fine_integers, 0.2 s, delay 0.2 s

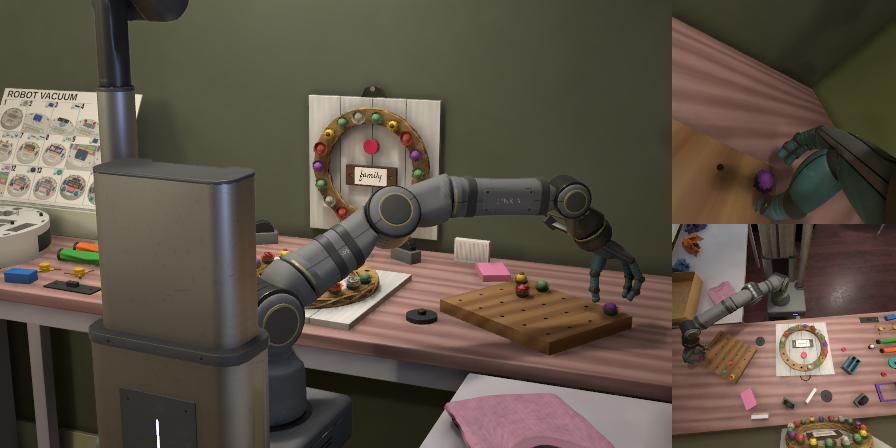R 522 -448 842, 0 0 -100, 63 -77 0, 49, tips 12 8 104, 20 70 106, 6 71 105. Base. Camera -1119 -681 1381, 88 41 -25, 43 -90 0
52234,-44835,84156,-29576,-10578,19,4920,1249,831,10431,2039,6966,10552,571,7054,10486,0,0,0

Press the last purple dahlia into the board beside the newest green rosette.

52286,-44800,83021,-29597,-10580,12,3903,1249,1431,10431,2039,6466,10552,571,6554,10485,-15,1,1
